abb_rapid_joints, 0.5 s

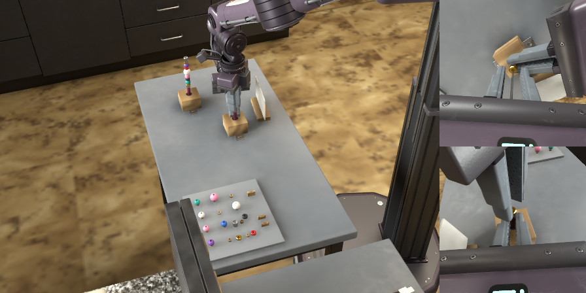R joints 40 15 -66 29 -61 33 -14, 457 -31 58, -9 86 -49, 99 10 0, 9. L joints 70 0 -113 62 -61 -7 130, 456 -22 97, 0 0 -100, -41 -91 0, 23. Torso joints 931. Base. Camera 450 1227 1067, 3 -74 -67, -100 0 -5
T_ROB_R: MoveAbsJ [40.0,14.8,-65.5,29.0,-60.7,33.1,-13.8], vmax, fine, tool0;
T_ROB_R: g_MoveTo 8.6;
T_ROB_L: MoveAbsJ [70.1,-0.2,-112.9,61.8,-60.9,-7.4,130.3], vmax, fine, tool0;
T_ROB_L: g_MoveTo 23.0;
Set_torso [930.6];
Set_base [0.0,0.0,0.0];

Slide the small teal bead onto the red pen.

T_ROB_R: MoveAbsJ [40.1,14.9,-65.5,29.2,-60.8,32.8,-13.7], vmax, fine, tool0;
T_ROB_R: g_MoveTo 0.1;
T_ROB_L: MoveAbsJ [71.6,6.8,-112.1,72.6,-61.4,-10.9,132.2], vmax, fine, tool0;
T_ROB_L: g_MoveTo 26.0;
Set_base [-0.2,0.0,0.0];
